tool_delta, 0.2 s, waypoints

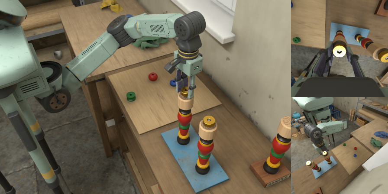R 103 658 735, 0 100 0, 53 0 -85, 36. Base. Camera 953, -4 68 73, 100 6 0

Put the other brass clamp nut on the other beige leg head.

R500501501500500603491 B500500500
